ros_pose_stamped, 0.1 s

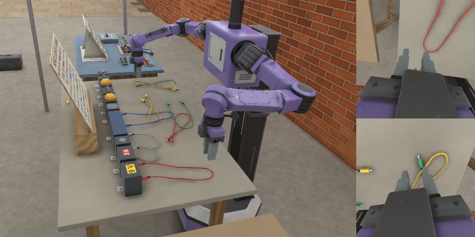R 445 -425 882, 0 1 -100, 15 -99 -1, 30. L 358 549 948, 0 0 -100, 2 -100 0, 30. Base. Camera 744 1380 1569, -27 -84 -47, -96 28 5
right_pose: {position: {x: 0.4450, y: -0.4254, z: 0.8823}, orientation: {x: -0.997, y: -0.076, z: 0.000, w: 0.003}}
right_gripper: {position: 0.0302}
left_pose: {position: {x: 0.3575, y: 0.5487, z: 0.9483}, orientation: {x: -1.000, y: -0.012, z: -0.001, w: 0.002}}
left_gripper: {position: 0.0298}
base: {forward: 0.0000, left: 0.0000, turn_left: 0.000}

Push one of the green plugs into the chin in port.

right_pose: {position: {x: 0.4447, y: -0.4405, z: 0.8824}, orientation: {x: -0.997, y: -0.077, z: 0.000, w: 0.000}}
left_pose: {position: {x: 0.3576, y: 0.5491, z: 0.9480}, orientation: {x: -1.000, y: -0.012, z: -0.001, w: 0.002}}
base: {forward: 0.0001, left: 0.0000, turn_left: 0.000}
